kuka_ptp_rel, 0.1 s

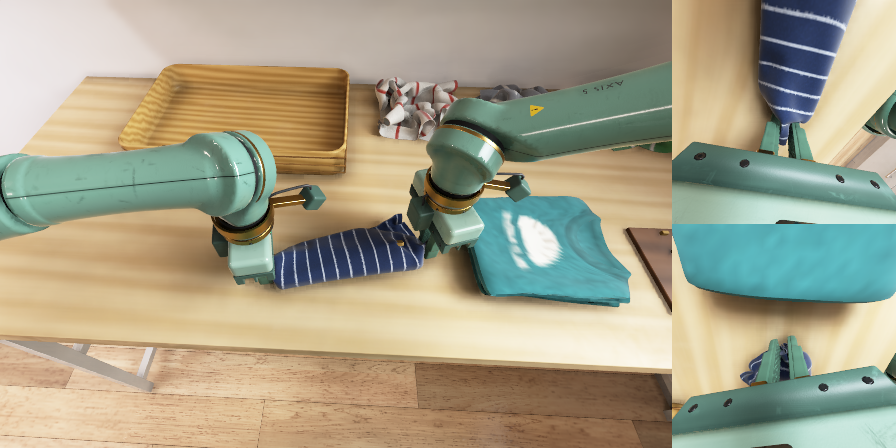R joints 117 28 -123 109 -107 73 -52, 475 -128 795, -1 -1 -100, -95 -31 1, 12. L joints 82 36 -83 121 110 -115 43, 419 122 795, 0 0 -100, -98 -22 0, 12. Torso joints 215. Base. Head 3 54. Camera 194 4 1238, 58 3 -81, 5 -100 0

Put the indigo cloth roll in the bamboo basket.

R: PTP_REL {A1 0.07, A2 0.04, A3 0.01, A4 0.13, A5 0.02, A6 0.05, A7 0.03}
R: GRIP(9.2)
L: PTP_REL {A1 -0.08, A2 0.00, A3 -0.04, A4 0.04, A5 -0.07, A6 0.03, A7 0.03}
L: GRIP(9.3)
